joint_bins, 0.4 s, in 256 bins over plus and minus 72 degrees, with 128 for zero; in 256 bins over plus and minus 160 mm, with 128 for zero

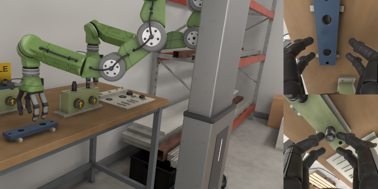R joints -30 2 65 35 135 127 -160, 501 42 141, 0 0 -100, 81 -59 0, 22, tips 19 -19 147, 18 19 147, -18 19 146, -18 -20 146. L joints 31 -6 41 69 132 131 -79, 436 414 68, 0 0 -100, 100 0 0, 70, tips 18 44 147, 18 -42 147, -18 -42 147, -18 43 147. Torso joints 837. Base. Camera -428 957 426, 54 -80 -25, -81 -58 9

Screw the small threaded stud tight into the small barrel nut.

127 129 122 136 125 133 170 2 128 132 127 128 122 126 128 122 126 128 133 126 128 128 128 128 128 128 128 142 128 128 128 128 128 128 128 128 128 128 128 128 128 128 128 128
